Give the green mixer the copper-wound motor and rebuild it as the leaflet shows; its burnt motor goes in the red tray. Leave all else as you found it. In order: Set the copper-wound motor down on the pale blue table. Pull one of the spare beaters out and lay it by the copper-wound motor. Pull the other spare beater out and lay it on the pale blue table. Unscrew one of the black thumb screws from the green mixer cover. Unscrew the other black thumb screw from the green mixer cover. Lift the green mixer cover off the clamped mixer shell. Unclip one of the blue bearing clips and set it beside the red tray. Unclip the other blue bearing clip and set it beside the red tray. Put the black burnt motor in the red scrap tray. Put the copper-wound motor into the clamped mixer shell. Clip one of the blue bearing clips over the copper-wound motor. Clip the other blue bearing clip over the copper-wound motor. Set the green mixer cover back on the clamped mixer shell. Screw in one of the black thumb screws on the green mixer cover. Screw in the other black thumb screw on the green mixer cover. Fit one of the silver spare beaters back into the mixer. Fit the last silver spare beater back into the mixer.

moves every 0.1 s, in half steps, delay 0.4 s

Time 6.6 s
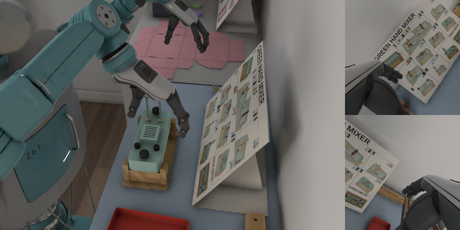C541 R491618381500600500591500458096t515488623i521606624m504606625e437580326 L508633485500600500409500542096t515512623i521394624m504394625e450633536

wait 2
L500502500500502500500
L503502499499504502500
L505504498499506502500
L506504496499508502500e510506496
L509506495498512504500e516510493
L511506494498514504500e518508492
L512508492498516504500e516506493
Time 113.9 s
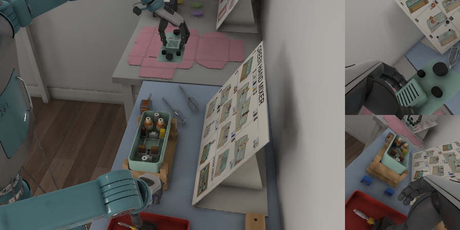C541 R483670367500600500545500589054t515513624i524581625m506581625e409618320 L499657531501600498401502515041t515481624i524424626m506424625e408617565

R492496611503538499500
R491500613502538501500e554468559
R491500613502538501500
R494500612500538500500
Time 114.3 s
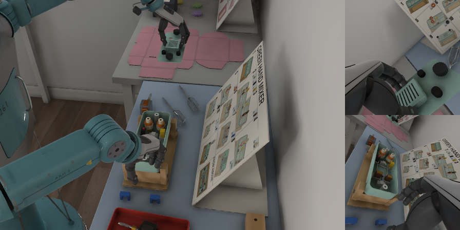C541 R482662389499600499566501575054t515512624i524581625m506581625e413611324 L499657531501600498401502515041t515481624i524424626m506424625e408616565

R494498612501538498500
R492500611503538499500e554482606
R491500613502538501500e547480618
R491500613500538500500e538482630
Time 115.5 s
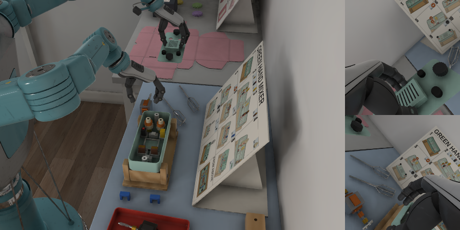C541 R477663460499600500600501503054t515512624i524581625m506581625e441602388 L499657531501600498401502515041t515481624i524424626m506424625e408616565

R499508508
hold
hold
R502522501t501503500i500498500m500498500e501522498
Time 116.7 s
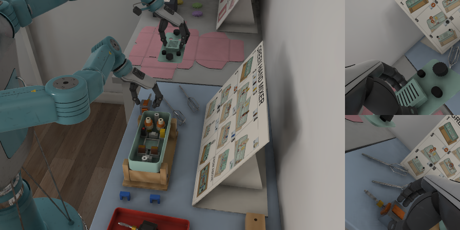C541 R476683477500600500599500484042t515521624i524577625m506577625e438626409 L499657531501600498401502515041t515481624i524424626m506424625e408617565

hold
Rt500506500i500495500m500495500
hold
Rt500506500i500495500m500495500
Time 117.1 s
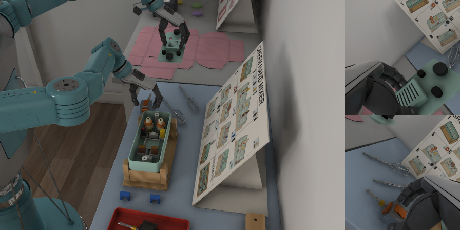C541 R476684478500600500599500484047t515516625i524577625m506577626e438627409 L499657531501600498401502515041t515481624i524424626m506424625e408616565

Rt500505500i500495500m500494500
Rt500505500i500495500m500494500
Rt500501500i500499500m500499500 Lt503461486i498521495
Rt501513497i499495499m500495498
Rt502525492i499489497m499489495
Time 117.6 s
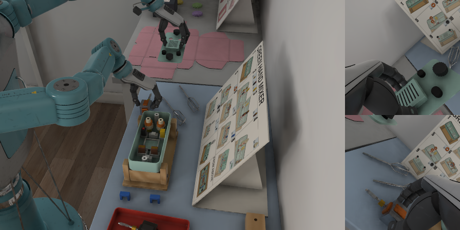C541 R476684478500600500599500484036t515522625i524572625m506573626e438627409 L499657531501600498401502515041t515481624i524424626m506424625e408616565

Rt503532488i498484495m499484493
hold
Rt503532488i498483495m499483494
hold
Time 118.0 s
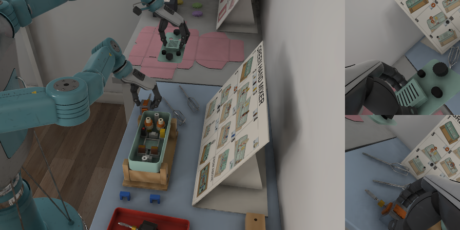C541 R476684477500600500599500484033t515523625i524571626m507571626e438627409 L499657531501600498401502515041t515481624i525425626m506424625e408616565

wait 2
R500474500
R500448500
R500424500
R499408497
R501398492
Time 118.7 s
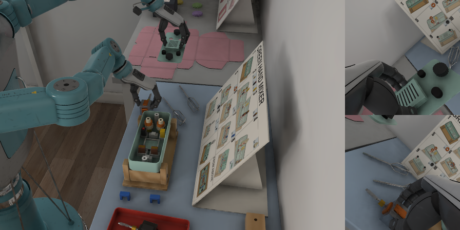C541 R476684478500600500599500484030t515525624i523570625m506570625e438627409 L499657531501600498401502515041t515481624i525425626m506424626e408616565

R503400477e504440480
R507430445e510436444
R512464412e516456412
R515488394e517486395
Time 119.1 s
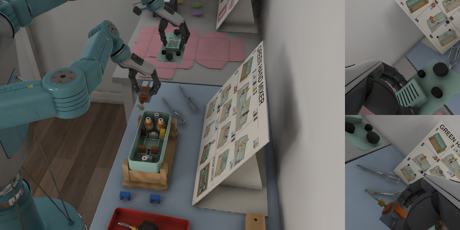C541 R476667477500600500599500484030t515525624i523570625m506570625e439620408 L499657531501600498401502515041t515481624i525425626m506424626e408616565

R515498389499498502500e511500392
R515502389e503502391
R515504389e494500396
R516506392e486504395
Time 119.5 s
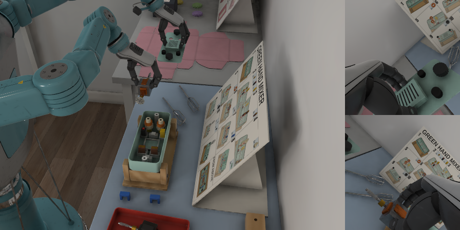C541 R477655464500600501599500484030t515525624i523570625m506570625e441609397 L499657531501600498401502515041t515481624i525425626m506424626e408616565

R513506398e482508406
R510506416e481510423
R509502441e484504448
R504500469e491500475
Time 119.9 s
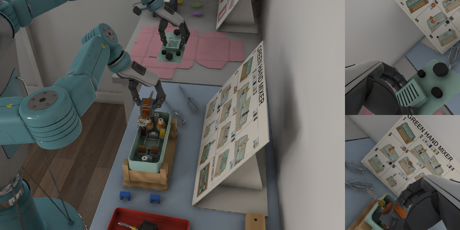C541 R481655440500600501599500485030t515525624i523570625m506570625e442609374 L499657531501600497401502515041t515481624i525425626m506424626e408617565

hold
hold
hold
hold
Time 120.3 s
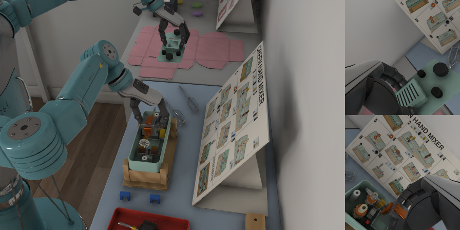C541 R483657424500600500599500485030t515525624i523570625m506570625e438611358 L499657531501600498401502515041t515481624i525425626m506424626e408617565

R500496500
R500502500
R500518500500498500500
R500534500
R501540498500498500500
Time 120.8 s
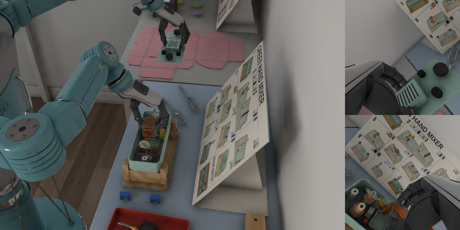C541 R483657424500600500599501485030t515525624i523570625m506570625e437611357 L499657531501600498401502515041t515481624i525425626m506424626e408616565

R501540498
R500532500
R500522500
R497516501 Lt505461486i497521494
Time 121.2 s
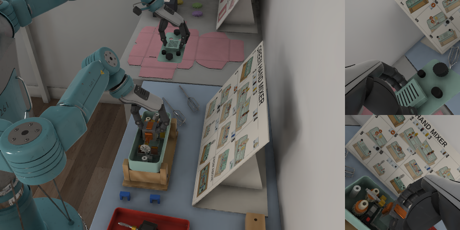C541 R483662424499600500599501486030t515525624i523570625m506570625e438613356 L499657531501600498401502515041t515481624i525425626m506424626e408616565

R498512499
R500506500
R500502500500500500500
hold
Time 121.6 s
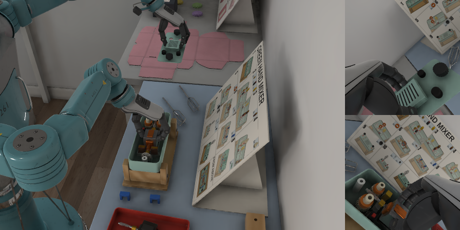C541 R483668424499600500599501487030t515525624i523570625m506570625e438617356 L499657531501600498401502515041t515481624i525425626m506424626e408616565

hold
Rt502527491i499485496m500486495
Rt500512497i500494499m500494498
Rt500499500i500501500m500501500
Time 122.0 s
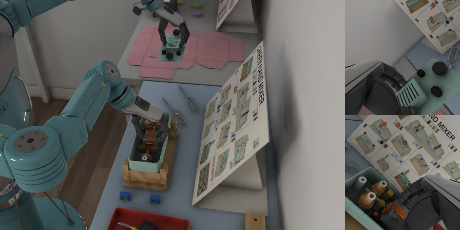C541 R483669424500600500599500487030t515525624i523570625m506569625e438618356 L499657531501600498401502515041t516481624i524425625m506425625e408616565

Rt500499500
Rt500499500i500502500m500502500
Rt500499500i500502500m500503500
Rt500497500i500504500m500505500
R500500500i500502500
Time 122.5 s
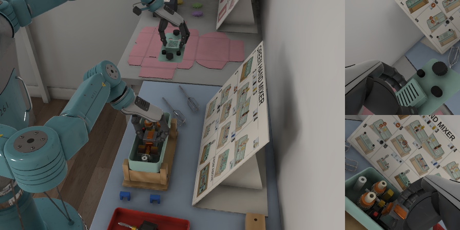C541 R483669424500600500599500486032t515523624i524570625m506570625e438618356 L499657531501600498401502515041t516481624i524425625m506425625e408616565

R501488498i499500500m500505500
R503472499i500499500e499478502
R502466501m500501500
R499472502m500498500
R498484499t501500500
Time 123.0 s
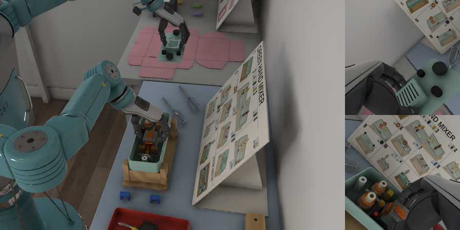C541 R483669424500600500599500487039t514520624i524575625m506573625e438618356 L499657531501600498401502515041t516481624i524425625m506425625e408616565

Rm501498500 Lt503461486i498521495m500519494
hold
hold
Ri500501500
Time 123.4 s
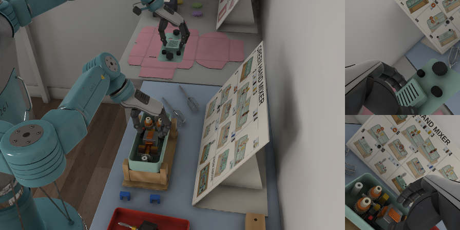C541 R483663424500600500599500487041t514519624i524574625m506576625e438614356 L499657531501600498401502515041t516481624i524425625m506425625e408616565

Rt500495501i499508501m499493497
Rt500484502i497519502m498479483
Rt500475500i495526500m499471462
Rt500476497i494522496m501481462
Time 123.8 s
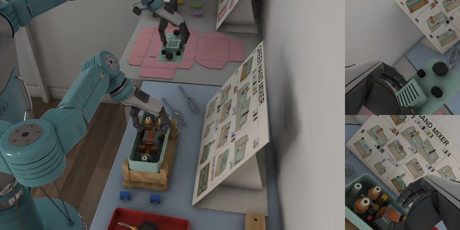C541 R483663424500600500599500487040t515519624i524574625m507574625e438614356 L499657531501600498401502515041t515481624i524425626m507425626e408616565

Rt500485497i494512497m501493471
Rt500492498i497505498m501499487
Rm500499493
hold
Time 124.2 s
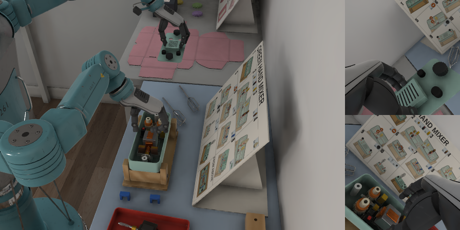C541 R483663424500600500599500487054t515503626i521593627m505551605e438614356 L499657531501600498401502515041t515481624i524425626m507425626e408616565

Rt500501500i500499501
R497500492t500506501i499488502
R491500479t500511501i500482497
R486500466t500514501i500486496
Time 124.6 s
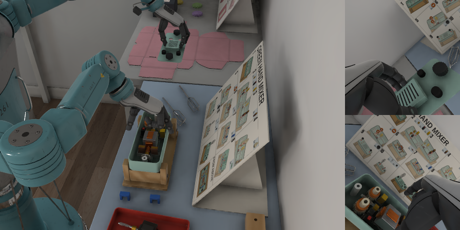C541 R483663424500600500599500487072t515488623i516605624m506544576e438614356 L499657531501600498401502515041t515481624i524425626m507425626e408616565

R480500459t500512496i500490489
R476502452t500512489i501489485
R475502445500502500500t501512483i501489488
R472502437t500509486i501490494
